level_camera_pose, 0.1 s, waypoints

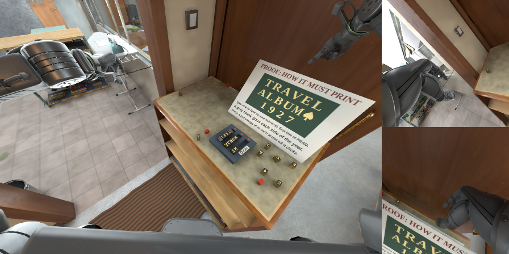R 486 214 529, -34 93 16, 76 17 63, 18, tips 13 17 104, 13 59 105, 5 36 62, -8 34 55, -18 33 50. L -244 221 424, 3 88 48, -4 48 -88, 20, tips 12 -17 105, 12 -61 106, 5 -37 62, -8 -34 55, -18 -33 50. Base. Camera 538, 0 76 65, 100 0 0
R621554382466593516576517563018t500500500i500500500m500500500r500500500l500500500 L439555356503588548496548412020t500500500i500500500m500500500r500500500l500500500 B500500500

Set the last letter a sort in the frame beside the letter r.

R621554383467593515576516563018t500501500i500503500m500500501r500500501l500500501 L438556357503588547496547412019m500500499r500499498 B523520500
